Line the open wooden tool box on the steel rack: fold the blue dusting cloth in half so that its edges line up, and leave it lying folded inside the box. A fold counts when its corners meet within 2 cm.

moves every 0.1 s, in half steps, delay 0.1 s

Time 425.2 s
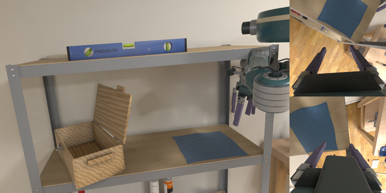C513 R615589508489599492598510483080e676541519 L587573447496594533575481563080e573530376

hold
R500504500 L500504500
R500516500e500516500 L500516500e500516500
R500534500e500534500 L500534500e500534500
R502548499e500546500 L500548500e500546500
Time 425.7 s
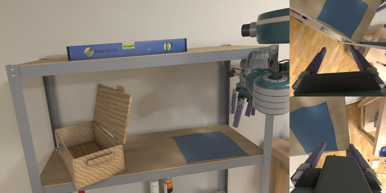C513 R615591508489599492598510483080e676543519 L587575447496594533575481563080e573532376

R500556500e502550499 L500556500e501550498
R500552500e502548499 L500552500e501548498
R500544500e500544500 L500544500e500544500
R500540500e500542500 L500540500e500542500
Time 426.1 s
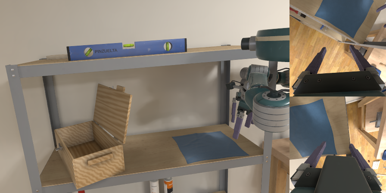C513 R615602508489599492598510483080e676553519 L587586447496594533575481563080e574542375

R500540500e500540500 L500540500e500542500
R500538500e500540500 L500538500e500540500
R500538500e498540501 L500538500e500540500
R500530500e498538501 L500530500e499536502
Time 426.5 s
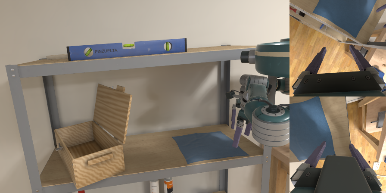C513 R615610508489599492598510483080e676561519 L587595447496594533575481563080e574550375

R500514500 L500514500
hold
hold
hold
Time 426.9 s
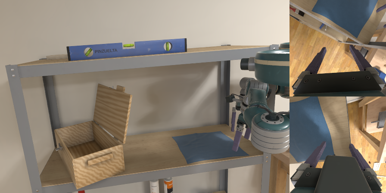C513 R615613508489599492598510483080e676566519 L587597447496594533575481563080e573555376

hold
R485496535512474505481 L521514529502530506481
R470490571526448509463 L542526561501560510463
R463490591532436510500 L555534576501574512500
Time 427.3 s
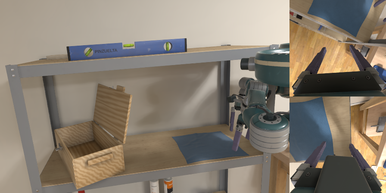C513 R613613513487599496599513495080e676565519 L590599450498594533584483552080e573556377

R464498587533436507460 L552538575506574513460
R465506589535436505500 L552544575508574514460
R465510589537438504460 L552546573508574514468
R463518589538438502467 L552550575510574514500
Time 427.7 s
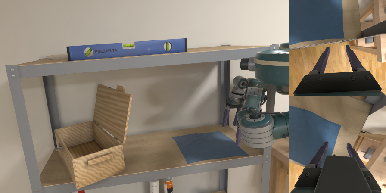C513 R606613531481598511590512543059e672562519 L601608466507594535600491502049e575561393

R465520583537442498500 L549550569512568513500
R477514552524462497500 L531534543508542508500
R491504521 L513514515505516503500
R499502502
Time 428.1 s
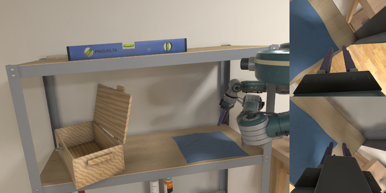C513 R600616545477594523570500571030e668561518 L609616477515592536593500463030e579565405

hold
L498500501500500500500
hold
R496516501 L498514499
R492542500 L496542493
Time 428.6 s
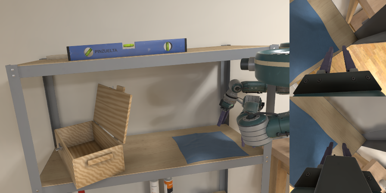C513 R600616545476594524570500571030e669561518 L609616477515592536593500463030e579565405

R489554499 L493554491
R493548498 L496546495
R496528499501500502500 L498528499
R500512500 L499514498
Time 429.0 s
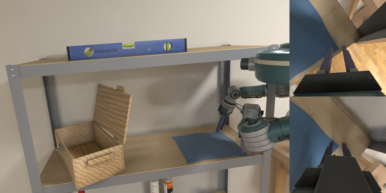C513 R598625545476594524570500571030e666564515 L608625476515592536593500463030e580569403

hold
hold
R506510490 L499508504
R507506481501500498470 L499506511498500499470
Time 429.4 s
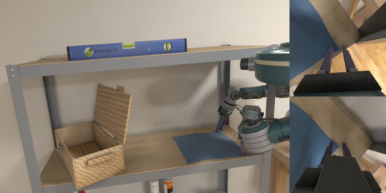C513 R598625545475594524570501571030e667565516 L608625477514592537593501463030e580570402

R508506483 L501506510
hold
L502506499
hold
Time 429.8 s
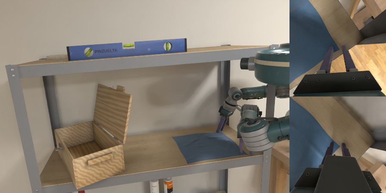C513 R598625543475594524570500571022e668565516 L607625479514592537593501463026e580570404

hold
hold
hold
R505504496 L505502495
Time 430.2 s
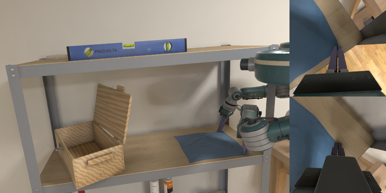C513 R598625543475594525570500571002e668565516 L607625479514592537593501463002e580570404

R511486495499500504500 L508486492503502497500
R519466493500500508500 L512466490509504493500
R521448492502498514500 L514448490514506492500
R521442492502498516500 L512442490516506491500
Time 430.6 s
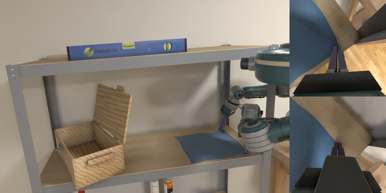C513 R600622542472593525570502571002e672564518 L609622478517590539592500461002e579569402

R521440492501498518500 L512440490518508491500
R519436493501498518500 L512436492520510490500
R515434494503496520500 L510434493522510490500
R513436496503496520500 L509436493520508488500
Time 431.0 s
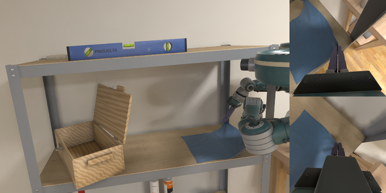C513 R605609540460588526568510572002e684561522 L611609476525583550590499456002e576566394

R510438497501498518500 L507438496518508489500
R508440498500498516500 L505440496518508491500
R504442499502498516500 L503444497516506491500
R504446499502498514500 L504446499514506492500
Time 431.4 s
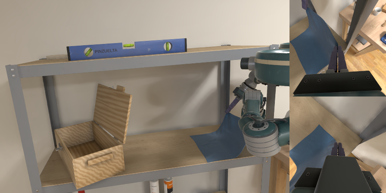C513 R607596540448581527565517574002e693557523 L613595474533573559587499451002e575564388

R502446499501498512500 L502446499513506494500
R501450498501498512500 L502450499513506494500
R502468499 L500468500
R500490500501500504500 L500488500
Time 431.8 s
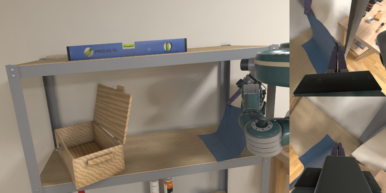C513 R608584539440575527562522575002e697554524 L613584474539566565585500448002e574562385

hold
R500502500
hold
hold
hold
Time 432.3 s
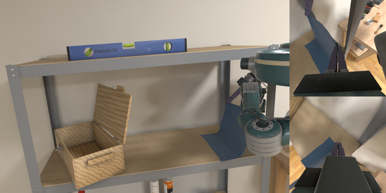C513 R608583539439574528562523575002e698554524 L613583474540565565585500447002e574562384

hold
R503498487 L506500490e497494490
R505496474 L512498482e497492482
R505496467 L514496475
R505496472 L512496478
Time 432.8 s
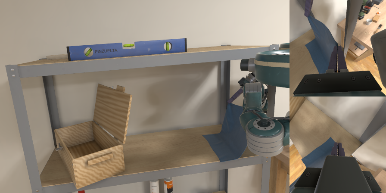C513 R608582536439574528562523575002e698554524 L615582472540565565585500448002e574561383

R503500482
R502500493 L503500495
hold
hold
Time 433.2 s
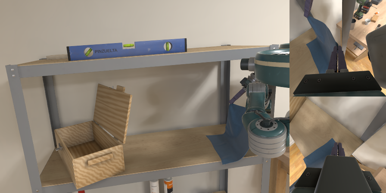C513 R609582533439574528562523575002e698554524 L616582469540565565585500447002e574560380

hold
hold
hold
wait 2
R501520496496502499500 L492520494499494488500
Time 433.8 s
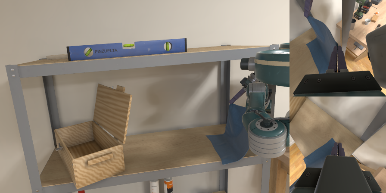C513 R609582533439574528562523575002e698554524 L616582469540565565585500447002e574560380

R502540493493506498500 L484538488496488478500
R504550491493508496500 L479548485494484473500
R502550491493510498500 L480548487494484473500
R502550491491510498500 L480550487495484474500
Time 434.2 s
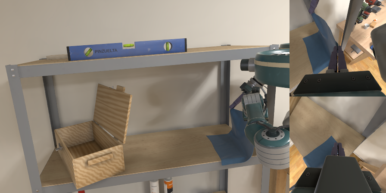C513 R609590531442577527566525571002e698556523 L613590467544560567588485455002e576564374

R502546493493508498500 L480546487495484476500
R503528495495504497500 L487528491498490484500
R501510498 L495510495498496494500
hold
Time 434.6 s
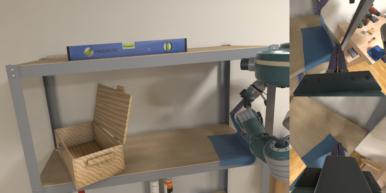C513 R610597530444578526569527567002e698559523 L609597465546555570589472463002e579568368

L500500500
hold
hold
R484508500496506499500 L485508500497492482500
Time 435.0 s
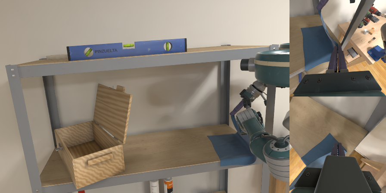C513 R610598530444579526569527567002e698559523 L609597465546555569589472464002e579568368

R461520501489514497500 L462520498492476457500
R444530501484520494500 L443530495490464441500
R442534500481522493500 L438534494488462437500
R444536501482522495500 L441538496488462437500
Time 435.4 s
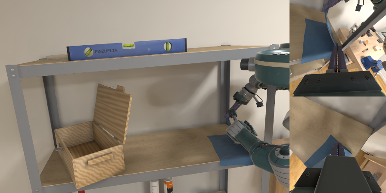C513 R601602530449583525577530557002e689561522 L601602464549544575580443481002e581571365

R448538500482520495500 L445538497489462439500
R452540501484518494500 L449540496488464443500
R452540501484518496500 L451540497489466445500
R457538502486518496500 L456538498490470449500
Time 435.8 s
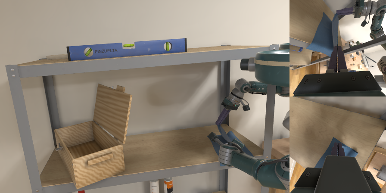C513 R591610530457588520585533541002e674564519 L589610463545530584550413505002e585577364

R461536501486516496500 L458538497491472453500
R467534501491514496500 L464536498494476462500
R473534501493510498500 L472534497494480471500
R478532502496508499500 L477532498494486479500
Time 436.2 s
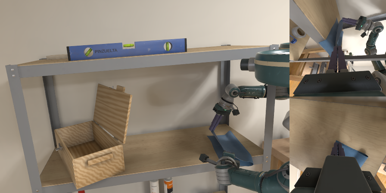C513 R583618530461591516590533529002e662565513 L581617463536522590518403516002e588583366

R482530501496506499500 L481532499496490485500
R488522501 L487524499497494490500
L494512500499498496500
R498502501
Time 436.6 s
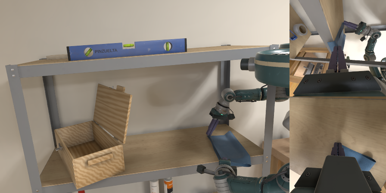C513 R580623530463592515591533525002e656566509 L578623463533521592507402520002e589586369

L500500500
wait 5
R500500500500500500512 L500500500500500500512
hold
hold
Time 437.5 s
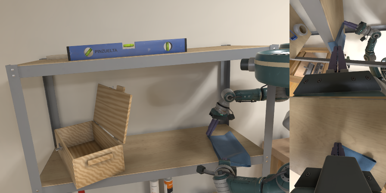C513 R579623530462591515591533525002e656566508 L578623463533521592507402520002e589586369

hold
hold
hold
L499500498
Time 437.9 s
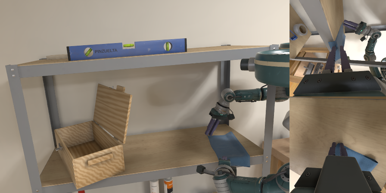C513 R579623531462591515591533525013e656566508 L578623463533521592507402520014e589586369

R493498504499500513500 L496496485
R484492511501500527500 L489490468
R488466510501500527500 L485470454
R495438504 L482448449
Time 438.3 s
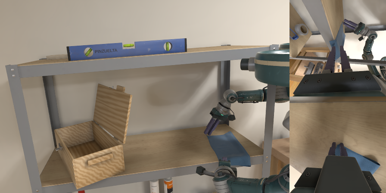C513 R578622532452587516587543526014e660568510 L576622459533521592507402520014e589585367

R501446502500500506500 L486454464
R502476499 L494480485
hold
R500500500 L500500500
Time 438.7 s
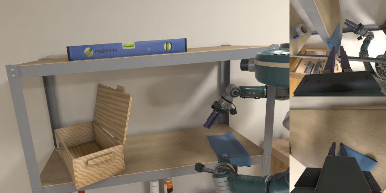C513 R578614532448584516584547526014e664566513 L574615452533521592507402520014e588579359

R501500502500500500503 L498498501501500502505
R509482504507502504500 L475470501505490519500
R520458505515502510506 L442434500512478544509
R527446507518502514500 L423412499512472559500
R530442510520504513509 L415408499512470563514
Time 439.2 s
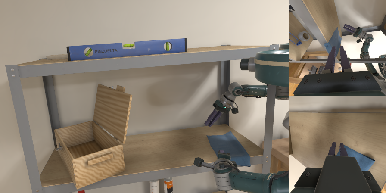C513 R580609533446581521583548527014e667566516 L568608452523521595520403517014e588576356

R529442513520504513500 L411410502508470564500
R529442515520504513503 L412416504506470565504
R528442519520504513500 L407418508499468565500
R529444521520504513503 L407424508494468562504
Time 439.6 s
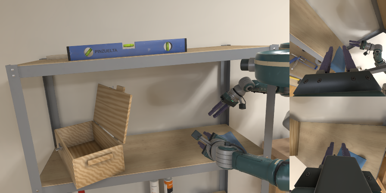C513 R586597535439572534579552533026e677564520 L550589453492519598558421520032e588569350

R521456517515504510500 L427440506495474549500
R513472511510502506500 L454462505496482530500
R508482508507502504500 L468476505497488519500
R508484508507502502500 L470480504497490518500
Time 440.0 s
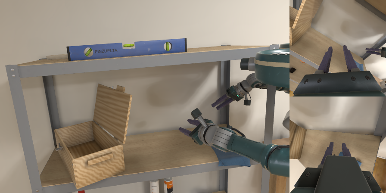C513 R591588539435563543576554537029e683562522 L535577454468516594577447535036e584562352

R508484508505500503500 L471482502494490516500
R508482508505500505500 L472480504494490516500
R508484506505502505500 L471480502496490516500
R505490505 L481488499497494511500
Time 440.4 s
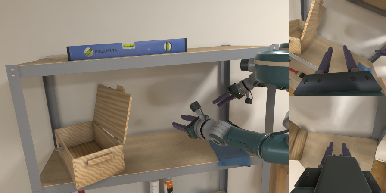C513 R592584540434559546575554539029e686561522 L529572455460514591580458542036e581556354

hold
hold
Le500504500
Le500506500
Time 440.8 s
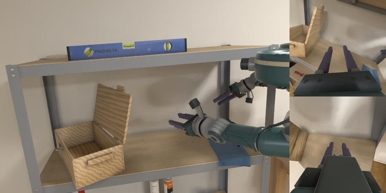C513 R593583541433557547574554539029e686561522 L527571455457513589581463545036e581553355

hold
Le502508499
R500498500502500499500 L498498501501498502503
R507486509507500502500 L473484506494490514500e490488515
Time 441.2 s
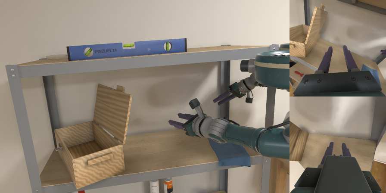C513 R593583541433557547574554539029e686561522 L526571455457513589581462545036e581554354

R515468517512502507500 L441464510486480531500e478472533
R522452525515504510500 L416450513479472543500
R527448530518506512500 L402444515474468549503
R528444534520506513500 L395442517468464550500
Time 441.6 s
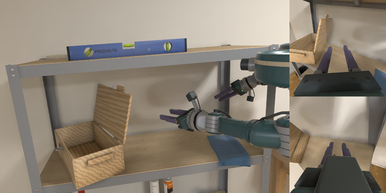C513 R596577544432551552573554542029e690560523 L516565457444511582580482557039e577549360

R529444536522504512500 L389444519465460551500
R523454531519504509500 L407452516470466542500
R500500500500500500500 L500500500500500500500
hold
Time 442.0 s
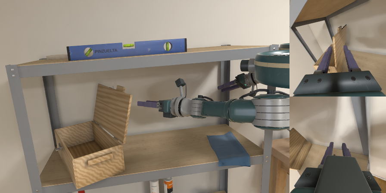C513 R602566551430537561570554547029e697558523 L495554461423505564563522574039e573542378

hold
hold
hold
hold
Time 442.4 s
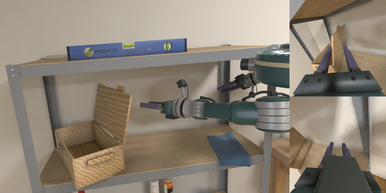C513 R600568549430540560570554546029e695558523 L499556460427506568568514572039e573543373

hold
Le499520496
Le498532494
Re500500500 Le501534496
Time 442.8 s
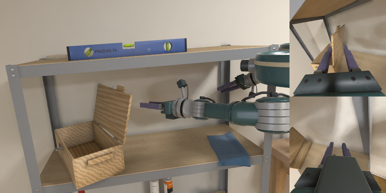C513 R600568549430540560570554546029e695558523 L499556460427506568568514572039e573544373

Le501528498
Le502532499
Le501530502
Le502530501
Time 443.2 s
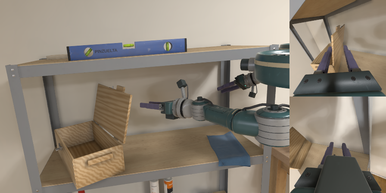C513 R600568549430540560570554546029e695558523 L499556460427507568568514572039e574551372

Le503532503
Le504530505
Le505536509
L500498500e505536511
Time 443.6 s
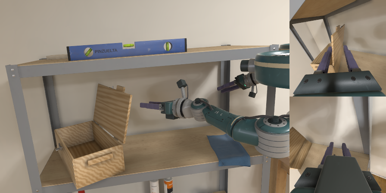C513 R600568549430540560570554546029e695558523 L500556460427507568569513572039e574557373

Le505532511
Le508534512
Le509536516
hold
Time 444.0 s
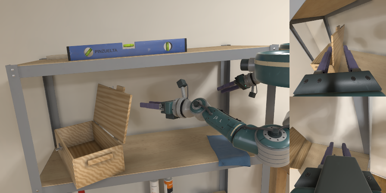C513 R600568549430540560570554546029e695558523 L500556460427507568569514572039e575564375

hold
L498500499
hold
hold
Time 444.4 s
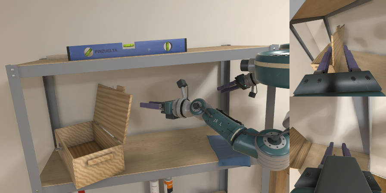C513 R600568549430540560570554546029e695558523 L499556460427507568569514571039e576567377

L478496510495494505500
L454492521493490510500e488476547
L443488526491490513500e487464558
L444488524491490513500e490460561
